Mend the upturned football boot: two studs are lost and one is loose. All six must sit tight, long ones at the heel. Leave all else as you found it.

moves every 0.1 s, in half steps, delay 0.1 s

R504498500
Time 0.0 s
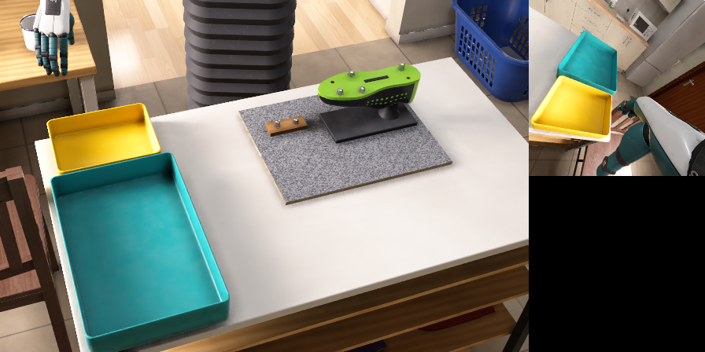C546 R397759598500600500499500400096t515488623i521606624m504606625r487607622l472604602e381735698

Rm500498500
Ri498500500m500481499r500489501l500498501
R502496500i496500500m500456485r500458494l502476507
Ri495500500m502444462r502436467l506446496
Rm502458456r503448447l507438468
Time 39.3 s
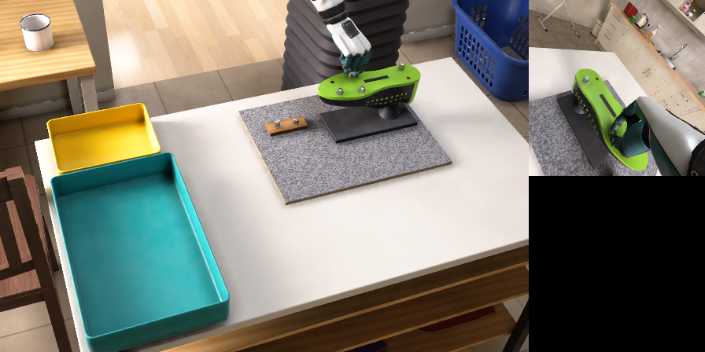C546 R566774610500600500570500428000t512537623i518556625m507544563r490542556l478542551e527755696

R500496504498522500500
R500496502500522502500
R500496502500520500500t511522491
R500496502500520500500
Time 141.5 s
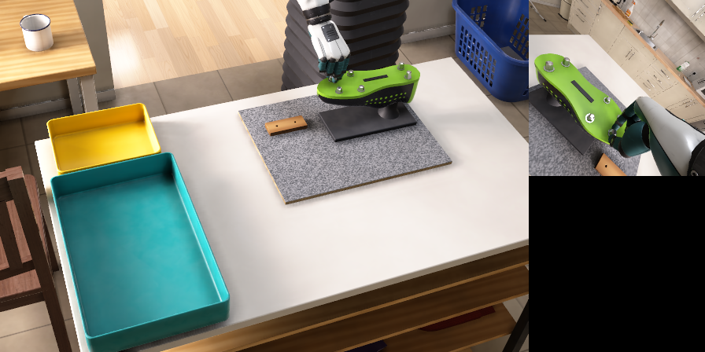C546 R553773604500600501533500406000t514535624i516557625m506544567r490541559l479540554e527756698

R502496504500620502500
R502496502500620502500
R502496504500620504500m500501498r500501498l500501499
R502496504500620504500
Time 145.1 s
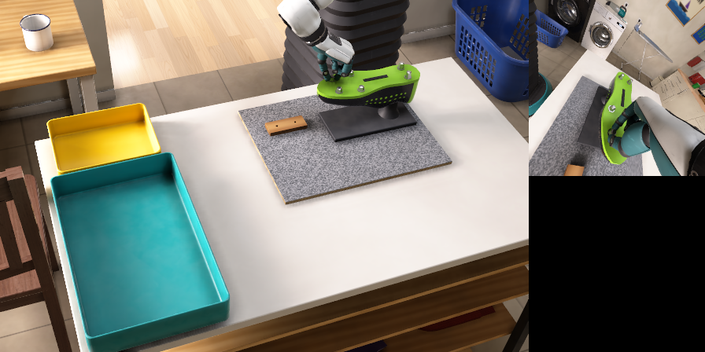C546 R554773604500600500600500498000t515536624i516558625m507544571r491540563l479539557e527739681

R502496504500600500500m500500497r500500497l500500498
R502496504500606500500m500500497r500500497l500500498
R502496504498610498500
R502498504498612500500t503512496m500500497r499501498l500501498
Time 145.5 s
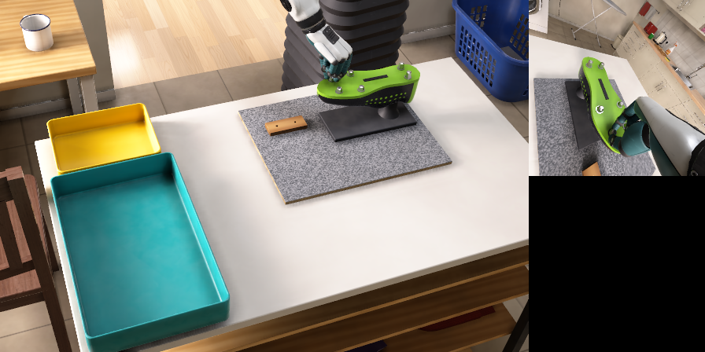C546 R553773604499600501577501436000t514536624i516558625m507544567r491540559l479540554e518749693

R502498502498616500500
R502496502500620500500m500500497r500501498l500501498
R502496502500620502500
R502498502500620502500
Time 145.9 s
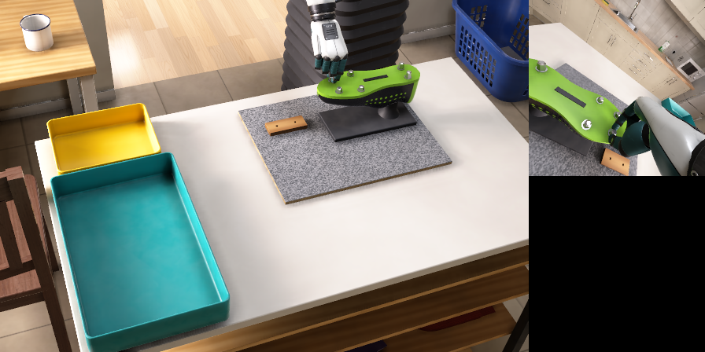C546 R553773604501600500507500400000t514536624i516558625m507544564r490541557l479541552e534759698

R502496502500620502500t503512496m500501499r499502499l500501499
R502496502502622502500
R502496502502620504500
R502496502502620504500
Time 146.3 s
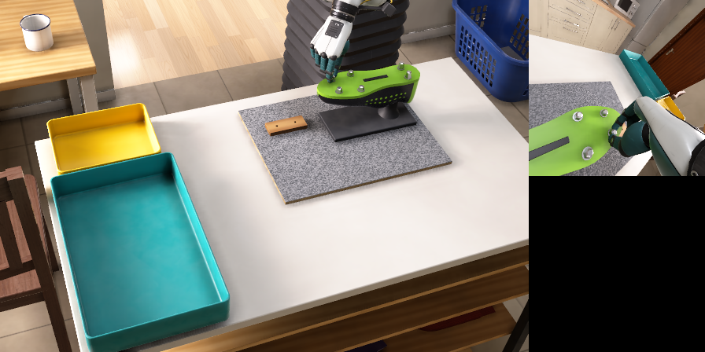C546 R553773604502600500432501427001t514536624i516558625m507545563r490542556l478542551e555756693

R502496502502618504500t503511497i501490497
R502496504502586502500t502505499i501496499
R502496504502542502500t501500500i500501500
R502496504500498502500t500497500i500502500
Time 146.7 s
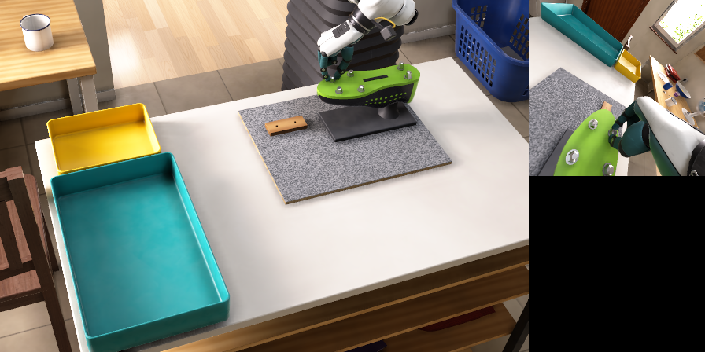C546 R553773604500600500401500486001t514535624i516558625m507545563r490542556l478542551e564745684

R502496504500466502500t501496500i500504500
R502498504502434500500t501494500i499506500m500500502r500498502l500499501
R500498504502406500500m500498507r500498506l501498505
R500496504500386500500m500499504r500500505l500498504
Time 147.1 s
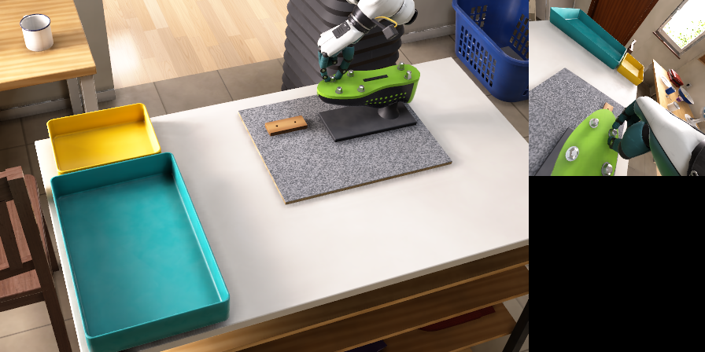C546 R554774604500600500409500458009t514530624i516563625m507545564r490541557l478541551e559753691

R500494502498380500500m499499507r500500504l501498504
R500494502500380500500m499500505r500500502l500499504
R500496502500380498500m499500505r500500502l501499504
R502496502500382498500m500500502r500500502l500500503
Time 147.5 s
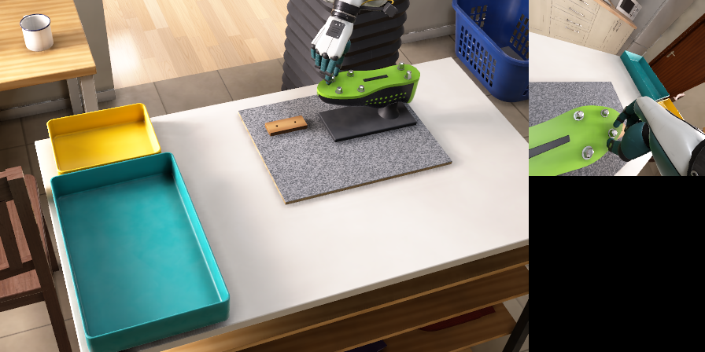C546 R553773604499600500469500405011t514528624i515565625m506543572r490541562l478539557e540760698

R502496502500384498500m500500502r500500502
R502496502500386498500r500500502
R502496504500390498500r500500502
R502496502502392498500
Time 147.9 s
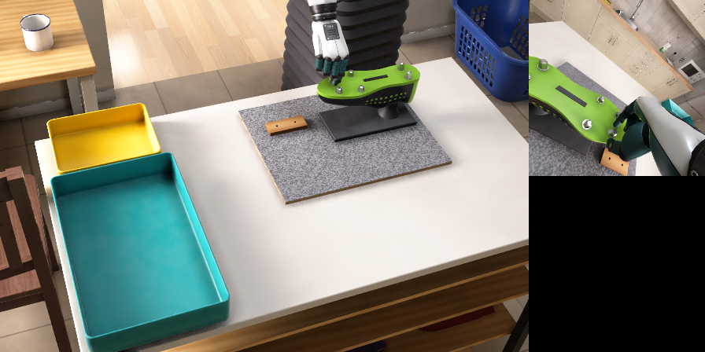C546 R554774604499600500547500412011t514528624i515565625m506543574r490541565l478539559e520752696

R500494502502394498500r500499501
R500494502502396496500
R500496502502398498500
R502496500502402498500
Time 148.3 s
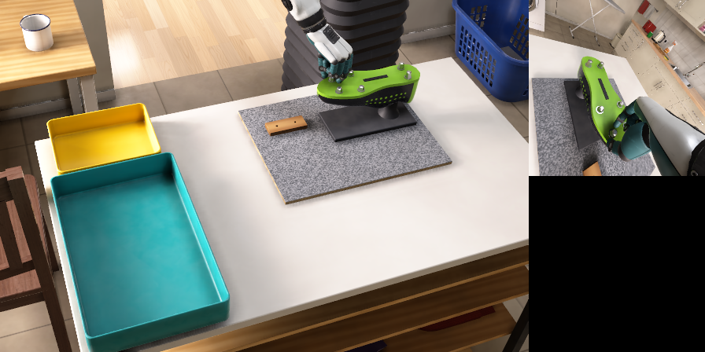C546 R554774604499600500594501465011t514528624i515565625m506543574r490540566l478539559e523742685

R504494502500426498500
R503494506500462498500
hold
hold
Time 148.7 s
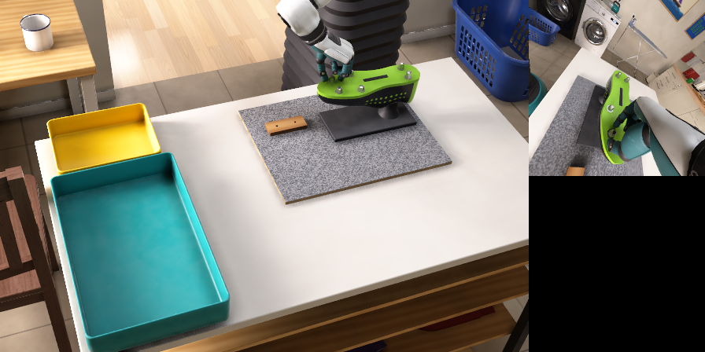C546 R554774604501600500600499507011t514528624i515565625m506543574r490540566l478539559e530736678

hold
R502496502
Rt501501500i500499500
R502496502500490500500t501505500i500495500
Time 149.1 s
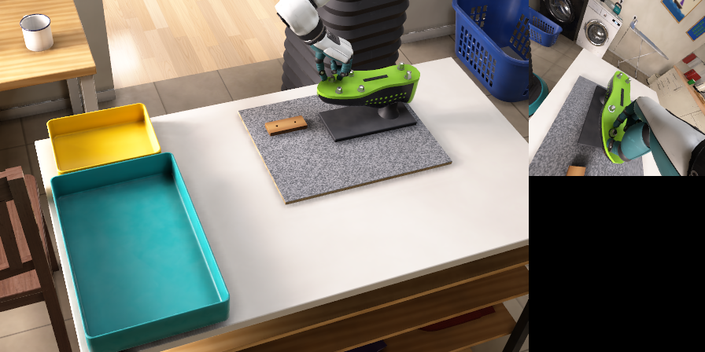C546 R554774604500600500600500506011t514528624i515565625m506543574r490540566l478539559e531735677

R500496504500476500500
R500496504500466500500t500505500i500495500
R500496504498462502500t500504500i501495500
R500494504498470502500t500504500
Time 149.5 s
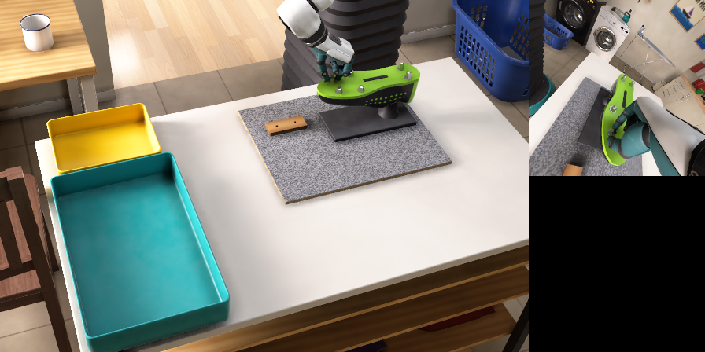C546 R554774604501600500597499523004t515533624i515560626m506543574r490540566l478539559e537729673

R501494506500486500500t500501499i500498499l501500500
R500496504500514500500t500505498i501494498m500500499r500500499l501500499
R498496504500540500500t500507497i501493497m500500497r500500497l501501498
R498496504500558500500t500509498i501492498l501500497
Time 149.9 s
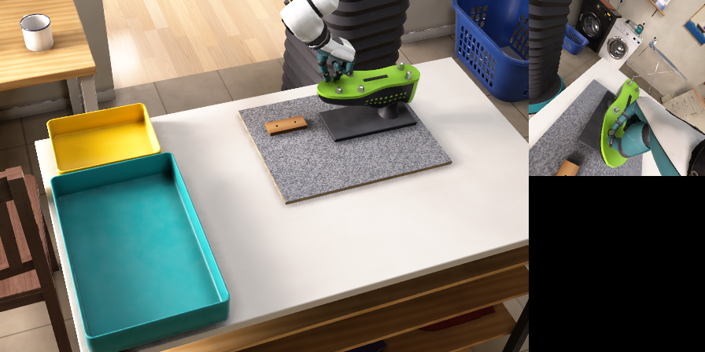C546 R554774604500600500597500526001t515534624i516558625m506543574r490540566l479539559e535731674

R498496504500566500500t501509497i501491497m500500497r500500497
R500496504500580500500t502509498i501490497m500500497r500500497l500500498
R500496504500594500500t503510497i502488496m500500497l500500498
R500496504500602500500t503511497i502487496m500500497r500500497l500500498
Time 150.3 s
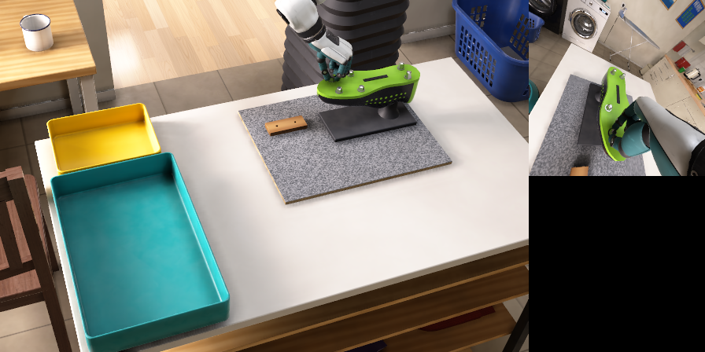C546 R553774604500600500597500477000t514536624i516558625m506544570r490540562l479539556e522743686

R500496504498604500500m500500497l501501498
R502496504498608500500m500500497r500501497l501501498
R502498504498612500500
R502498502500614500500m500500497r500501498l500501498
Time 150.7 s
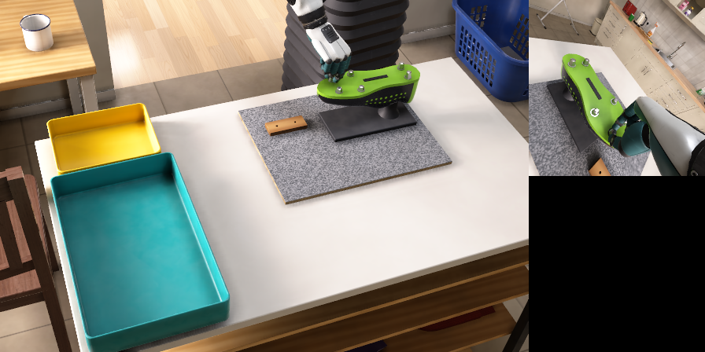C546 R553773604500600500558500418000t514536624i516558626m506544566r490540559l479540553e520753696

R502498502500616500500
R502498502500616502500
R502498504500618502500m500501498r500501499l500501499
R502496504500620502500
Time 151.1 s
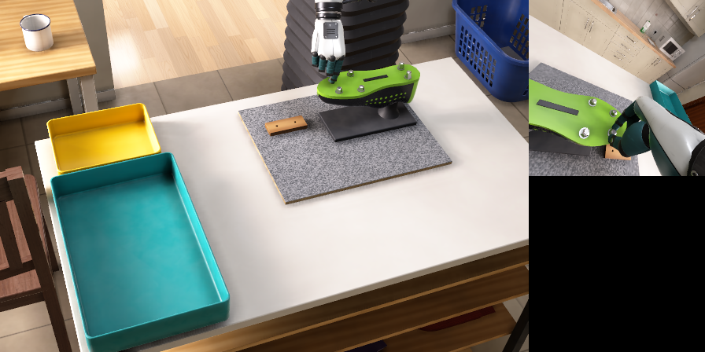C546 R553773604501600500483500401000t515535624i516557626m506544564r490541557l479541552e541760698

R502496502500622502500
R502498502502620504500t503512496r499501499
R502496502502620502500
R502496504500610502500t502509497i501492497
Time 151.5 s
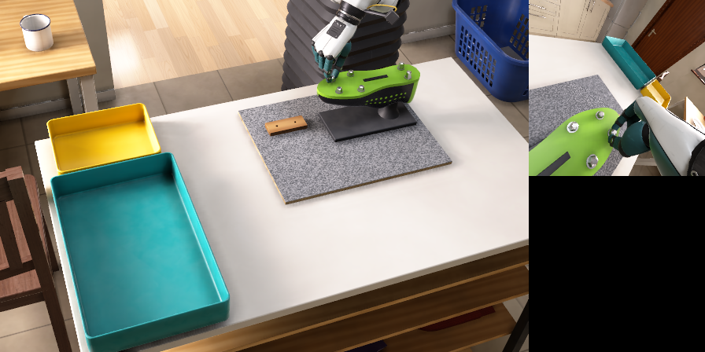C546 R553774604501600500416501446001t515535624i516557625m506545563r490542556l478542551e560752690

R502496504500570504500t500503499i500498499r501500500
R502496502500524502500t500499500i500501500
R502496502500484500500t501497500i500503500
R500496504500456500500t501494500i499506500m500500501r500499501l500500501
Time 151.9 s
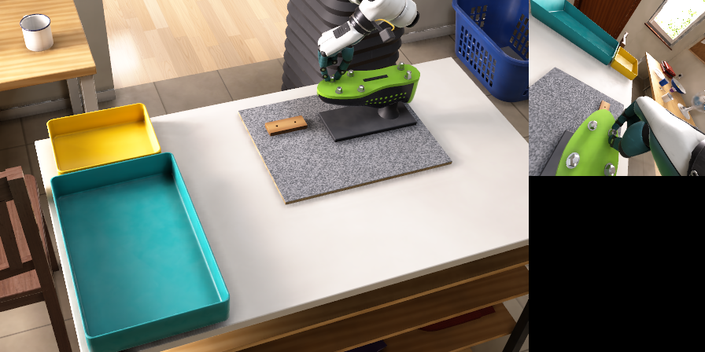C546 R553774604500600500402500482003t513534624i516559626m506545563r491542556l478542551e563747686

R500498504500422500500t501492500i499508500m500500502r499499502l500499501
R500496502500396500500t500495500i499506500m500499507r499499506l501498505
R500496502500382500500t501498500m500499504l500499503
R500496502500380500500t500501500m500499507l500498505
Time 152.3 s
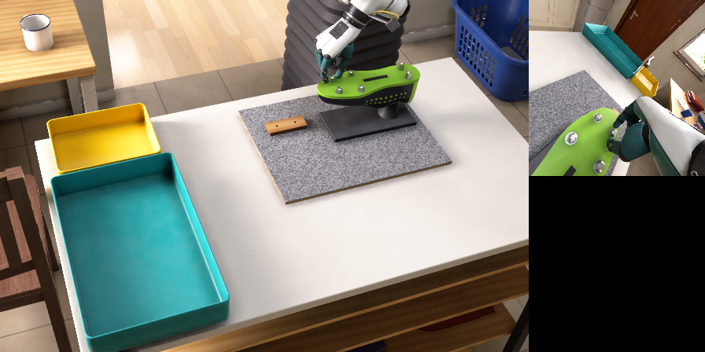C546 R553774604500600501427500432013t515527624i515566626m507544567r490541560l479540554e553757694

R500496502498380500500i500499500m500500505r500500502l500499504
R502496502498380498500m500500505r500500502
R502496504500382498500r500500502
R502496504500384498500m500500502r500500502l501500501
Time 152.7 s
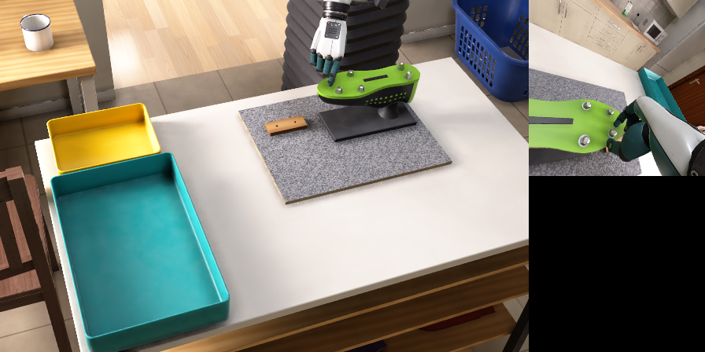C546 R553774604499600500501500400012t515528624i515566626m507543573r490541564l478539558e530758698

R502496504500388498500r500500502
R502496502502390498500
R502496502502392498500
R502496502502396498500
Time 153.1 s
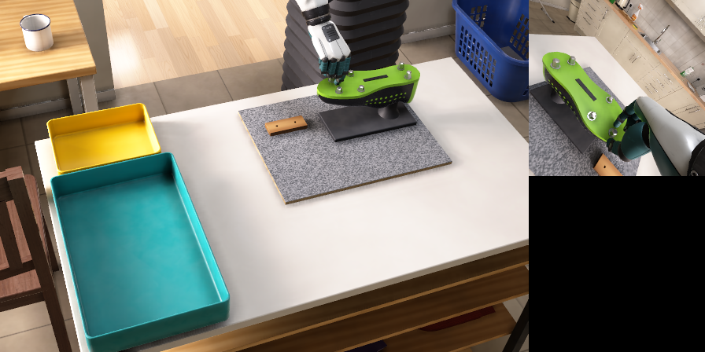C546 R554774604499600500571501429012t515528624i515566626m507543574r490541566l479539559e519748692

R500496500502398498500
R500496500502402498500
R502496502500408498500t500504500i500495500
R503494506500428498500
